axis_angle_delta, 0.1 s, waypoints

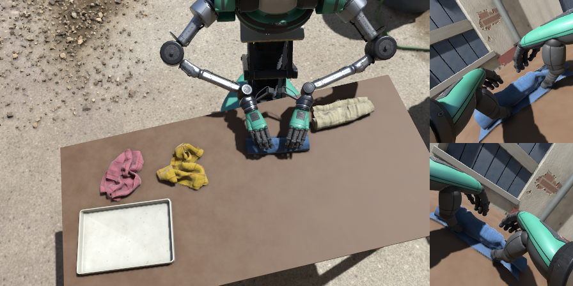R 543 -49 838, 54 28 -79, 79 16 60, 61, tips 15 9 125, 21 85 126, 4 85 126, -13 85 123, -27 84 111. L 544 40 837, 54 -25 -80, -79 17 -59, 63, tips 15 -9 124, 21 -87 126, 4 -85 125, -12 -85 122, -30 -88 110. Base. Camera 1152 -166 2154, -42 -7 -91, 0 100 -7

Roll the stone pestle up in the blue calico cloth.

right position: 0.0 -0.1 0.2; rotation: -0.08 1.00 -0.01 6.7; gripper: 6.6; thumb: 0.0 -0.2 0.0; index: 0.0 0.2 0.0; middle: 0.0 0.2 0.0; ring: 0.1 0.4 -0.1; little: 0.0 0.5 -0.1
left position: 0.0 0.0 0.2; rotation: -0.01 1.00 -0.01 6.4; gripper: 6.9; thumb: 0.0 0.4 0.0; index: 0.0 -0.2 -0.1; middle: 0.0 -0.2 0.0; ring: 0.0 -0.4 -0.1; little: 0.2 -0.2 0.0
base: 0.1 0.0 0.0
